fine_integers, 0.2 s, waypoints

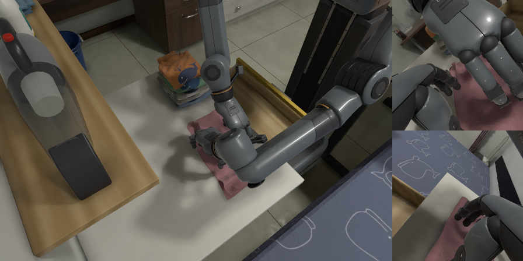R 493 97 783, -1 0 -100, 7 100 0, 79, tips 17 -1 124, 28 94 125, 6 95 125, -17 95 121. L 594 110 782, -1 -1 -100, 8 100 -1, 79, tips 16 1 124, 28 -94 125, 6 -95 124, -17 -95 121. Base. Camera 879 423 1496, -34 -47 -82, -81 58 0
49315,9703,78350,-1079,-31316,-74,7915,1698,-121,12372,2791,9430,12507,560,9459,12461,-1686,9462,12130,59381,10966,78150,-1240,-31306,123,7883,1631,92,12351,2792,-9422,12452,560,-9461,12443,-1689,-9496,12135,0,0,0

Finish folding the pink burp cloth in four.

49312,10368,77876,-1108,-31325,-120,7978,1722,-91,12374,2774,9347,12502,560,9469,12461,-1677,9461,12126,59316,10075,77653,-1185,-31322,143,7843,1643,90,12355,2786,-9459,12449,560,-9444,12443,-1674,-9522,12133,6,-2,3
